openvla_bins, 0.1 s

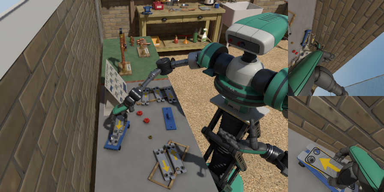R -150 159 1315, 1 82 58, -100 0 1, 51, tips 15 13 125, 23 79 125, 6 79 126, -10 42 56, -22 41 52. L 349 119 818, -47 -88 -7, 83 -41 -39, 96, tips 15 12 123, 21 -106 124, 4 -106 125, -13 -107 122, -28 -104 102. Base. Camera 1028, -2 -81 -58

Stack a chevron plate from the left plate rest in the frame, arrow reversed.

124 130 132 128 136 135 97 128 128 128 128 128 128 128 128 128 128 128 128 128 128 128 128 128 128 128 128 128 255 128 128 128 128 128 128 128 128 128 128 128 128 128 128 128 128 128 128
